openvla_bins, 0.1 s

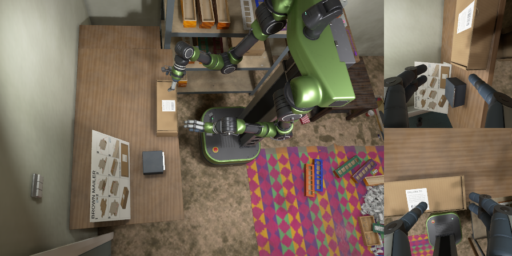R -125 -259 1527, -40 25 88, -4 -97 25, 79, tips 0 -49 146, 12 48 147, -12 48 147. L -15 -5 1479, -96 -5 28, 25 29 92, 79, tips 0 49 145, 12 -47 147, -12 -48 146. Base. Camera 2367, 13 -31 -94

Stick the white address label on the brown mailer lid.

128 127 129 128 128 128 160 128 128 128 128 128 128 128 128 128 128 128 128 128 128 128 161 128 128 128 128 128 128 128 128 128 128 128 128
